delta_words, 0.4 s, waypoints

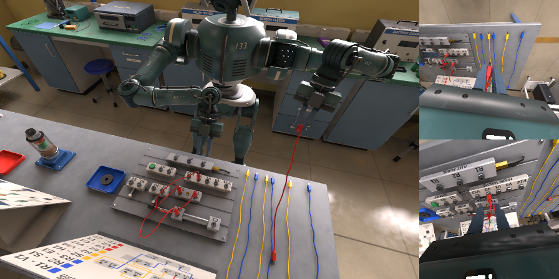R -18 571 452, -14 85 -51, 96 0 -27, 25. L 287 415 438, -20 95 -23, 86 5 -51, 13. Base. Camera 710, 1 74 67, 100 -1 0

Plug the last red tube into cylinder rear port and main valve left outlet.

R right 84 up 14 away 33 tipnear 3 ccw 15 open 31 L left 3 up 91 away 2 tipnear 17 cw 3 tipleft 8 close 13 B500500500
